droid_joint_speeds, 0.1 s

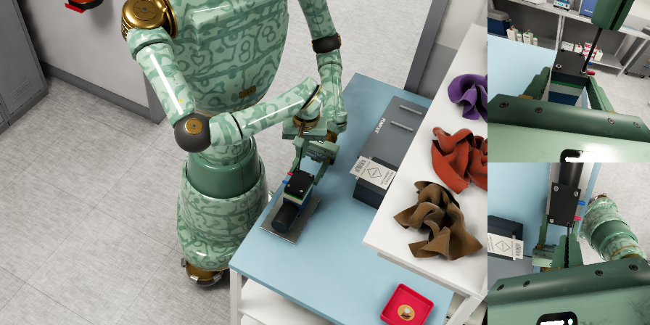R joints 71 12 -81 97 109 -119 -21, 398 3 192, 0 0 -100, -60 -80 0, 3. L joints 7 24 -37 94 109 -31 103, 414 14 100, 45 -87 -19, -89 -46 -1, 63. Torso joints 432. Base. Camera 1084 -664 1296, -52 36 -77, 56 83 1

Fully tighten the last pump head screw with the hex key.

[0.22, 0.00, -0.25, -0.07, 0.04, 0.33, 1.88, 1.00, 0.00, 0.00, 0.01, -0.01, 0.01, -0.01, -0.01, 0.43, 0.001, 0.000, 0.000, 0.00]
